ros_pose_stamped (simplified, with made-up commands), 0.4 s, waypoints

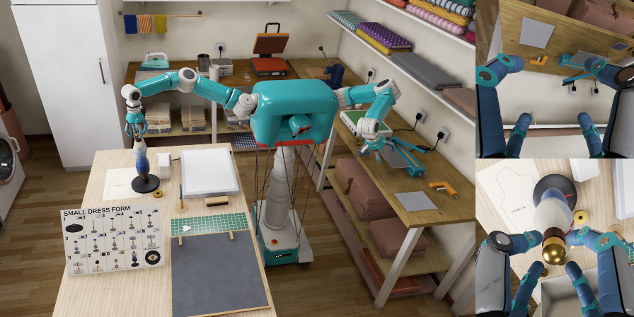R 132 -812 323, 0 0 -100, 90 43 0, 40, tips 0 -26 123, 26 0 123, 0 27 123, -27 0 123. L 473 260 375, -23 59 -77, -48 -76 -44, 84, tips 0 48 123, 49 0 123, 0 -49 123, -49 0 123. Base. Camera 1617 -613 1257, -79 16 -60, 17 98 4
right_pose: {position: {x: 0.1321, y: -0.8120, z: 0.3226}, orientation: {x: -0.532, y: -0.847, z: 0.000, w: 0.000}}
right_gripper: {position: 0.0396}
right_thumb: {thumb_x: 0.0000, thumb_y: -0.0264, thumb_z: 0.1229}
right_index: {index_x: 0.0261, index_y: 0.0000, index_z: 0.1229}
right_middle: {middle_x: 0.0000, middle_y: 0.0266, middle_z: 0.1230}
right_ring: {ring_x: -0.0265, ring_y: 0.0000, ring_z: 0.1233}
left_pose: {position: {x: 0.4732, y: 0.2604, z: 0.3751}, orientation: {x: -0.919, y: 0.203, z: 0.186, w: 0.282}}
left_gripper: {position: 0.0843}
left_thumb: {thumb_x: 0.0000, thumb_y: 0.0484, thumb_z: 0.1226}
left_index: {index_x: 0.0495, index_y: 0.0000, index_z: 0.1230}
left_middle: {middle_x: 0.0000, middle_y: -0.0493, middle_z: 0.1230}
left_ring: {ring_x: -0.0486, ring_y: 0.0000, ring_z: 0.1234}
base: {forward: 0.0000, left: 0.0000, turn_left: 0.000}

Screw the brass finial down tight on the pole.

right_pose: {position: {x: 0.1322, y: -0.8120, z: 0.3228}, orientation: {x: -0.180, y: -0.984, z: 0.000, w: 0.001}}
right_thumb: {thumb_x: 0.0000, thumb_y: -0.0265, thumb_z: 0.1229}
right_index: {index_x: 0.0268, index_y: 0.0000, index_z: 0.1222}
right_middle: {middle_x: 0.0000, middle_y: 0.0262, middle_z: 0.1229}
right_ring: {ring_x: -0.0264, ring_y: 0.0000, ring_z: 0.1234}
left_gripper: {position: 0.0845}
left_index: {index_x: 0.0496, index_y: 0.0000, index_z: 0.1230}
left_middle: {middle_x: 0.0000, middle_y: -0.0496, middle_z: 0.1230}
left_ring: {ring_x: -0.0487, ring_y: 0.0000, ring_z: 0.1232}
